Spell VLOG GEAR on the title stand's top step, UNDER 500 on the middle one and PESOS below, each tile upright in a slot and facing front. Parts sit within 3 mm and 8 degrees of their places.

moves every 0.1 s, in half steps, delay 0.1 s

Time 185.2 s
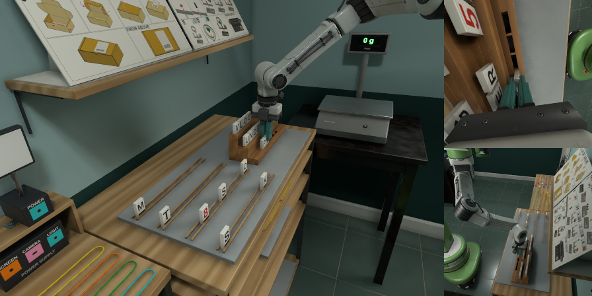C526 R536615495500600500588500453009e604505484

hold
hold
hold
R500474500
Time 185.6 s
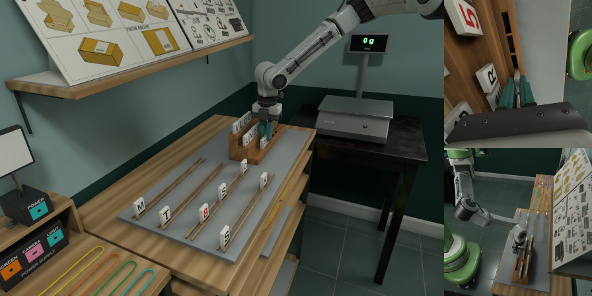C526 R536616495500600500588500453013e604505484

R499450496
R491444480
R484456455e492466502
R469468434e478476503
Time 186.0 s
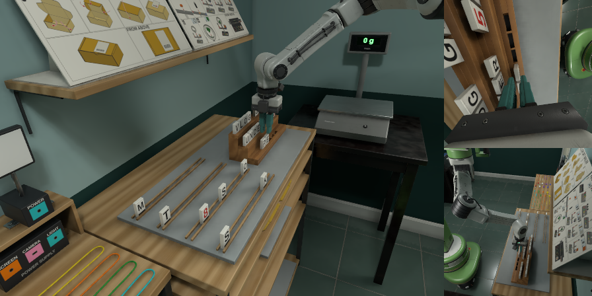C526 R535607492500600500588500453013e606500484

R460478420500500500508e469492501
R452488408e458506501
R448496401e449516499
R445502400e438524496
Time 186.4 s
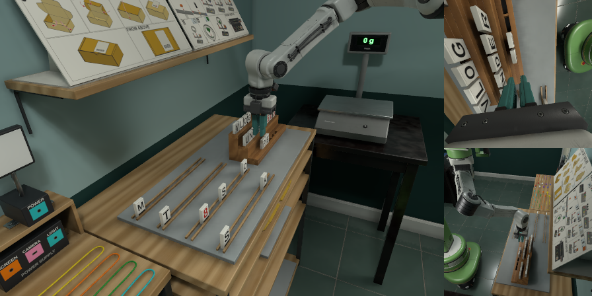C526 R526603475500600500588500453013e600497484

R443506400e429524493
R443512400
R445518400
R443518400
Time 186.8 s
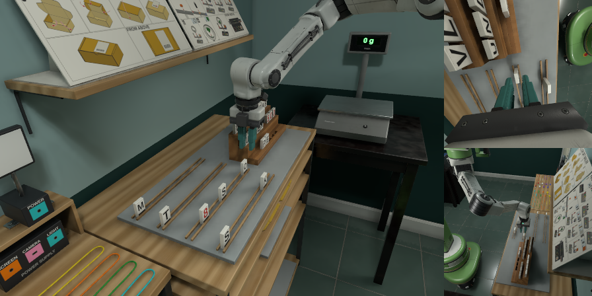C526 R515605454500600500588500453021e586503483

R444518402
R445520406e416536468
R449520411e420532465
R454520420
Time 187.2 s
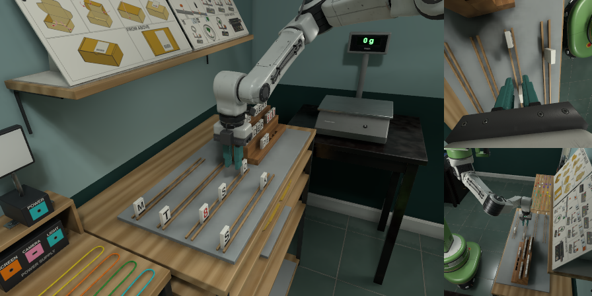C526 R503609433500600500588500453021e569511478

R462516434
R474510456
R486506475
R493502490
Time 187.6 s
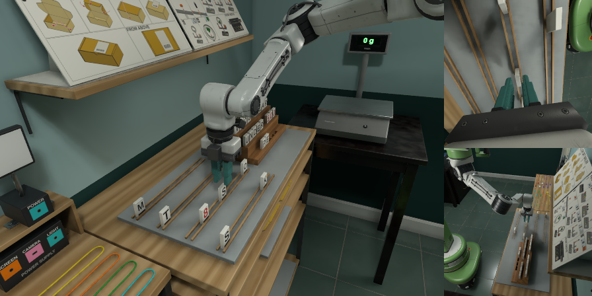C526 R496612421500600500588500453021e557517471

hold
R500498500
hold
hold
hold
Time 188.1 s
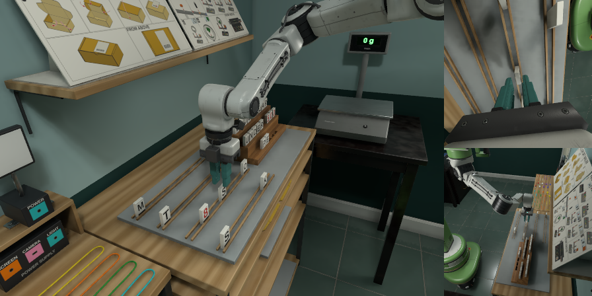C526 R495612421500600500588500453021e556518470

R501516502
R501530502
R502532499
R502522499
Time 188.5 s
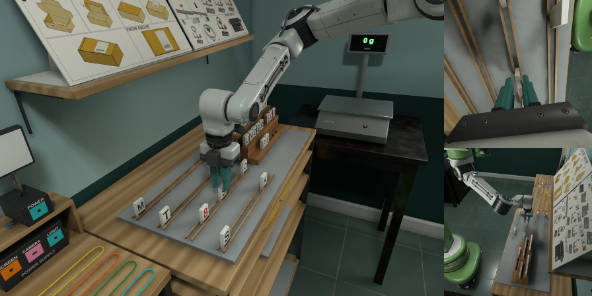C526 R495616421500600500588500453021e556520470

hold
R500502500
R500500500
R500500500500500500479
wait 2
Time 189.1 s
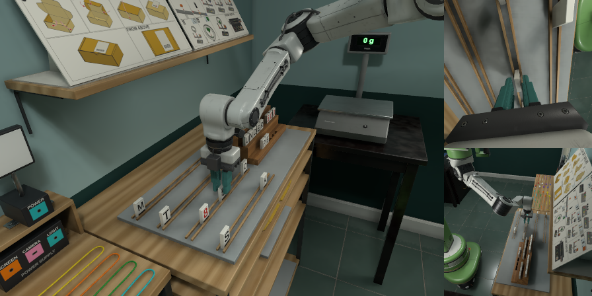C526 R495618421500600500588500453021e556522469

hold
hold
hold
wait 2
R500480500
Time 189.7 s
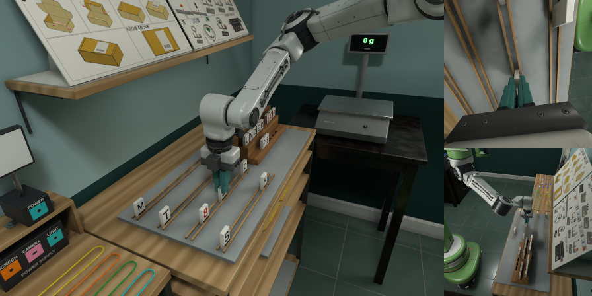C526 R495618421500600500588500453009e556522469

R503460501e501472508
R510452518e512460517
R520456536e529456526
R529458554
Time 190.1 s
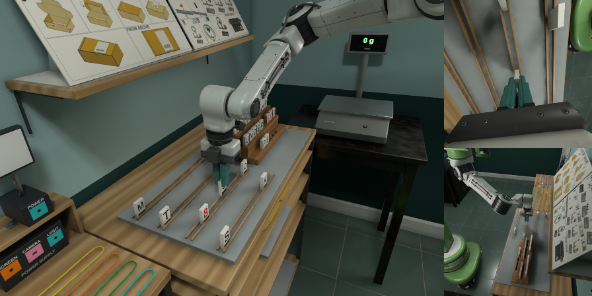C526 R496612422500600500588500453009e557517471

R538458568
R544462580
R549466587
R552470593e575454527
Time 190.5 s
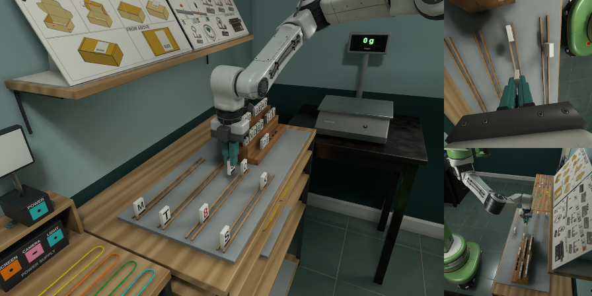C526 R504603436500600500588500453009e569508478

R553474596e581454523
R554478598
R555482600
R555484600
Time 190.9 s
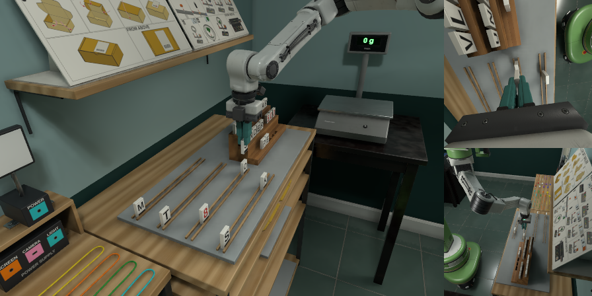C526 R515598456500600500588500453009e586500483

R555488600
R555494600e557470501
R554500598
R551504595502500499500
